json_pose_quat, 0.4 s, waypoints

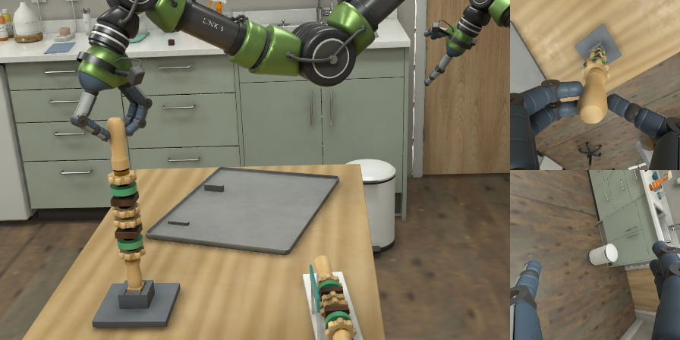R 496 -230 241, 83 -12 -54, 38 -58 72, 126, tips 0 -75 146, 12 74 147, -12 74 147. L 316 852 324, 2 -4 -100, -7 100 -4, 23, tips 0 20 129, 12 -21 131, -12 -20 130. Base. Camera -695 1393 675, 72 -59 -35, -65 -76 -6
{"right": {"position": [0.496, -0.230, 0.241], "rotation": [0.265, 0.792, 0.377, 0.401], "gripper": 0.126, "thumb": [0.000, -0.075, 0.146], "index": [0.012, 0.074, 0.147], "middle": [-0.012, 0.074, 0.147]}, "left": {"position": [0.316, 0.852, 0.324], "rotation": [0.010, -0.036, 0.999, -0.020], "gripper": 0.023, "thumb": [0.000, 0.020, 0.129], "index": [0.012, -0.021, 0.131], "middle": [-0.012, -0.020, 0.130]}, "base": [0.000, 0.000, 0.000]}

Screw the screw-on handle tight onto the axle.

{"right": {"position": [0.496, -0.231, 0.240], "rotation": [0.264, 0.792, 0.377, 0.401]}, "left": {"position": [0.316, 0.851, 0.324], "rotation": [0.018, -0.446, 0.895, -0.011], "gripper": 0.028, "thumb": [0.000, 0.023, 0.129], "index": [0.012, -0.022, 0.131], "middle": [-0.012, -0.022, 0.130]}}
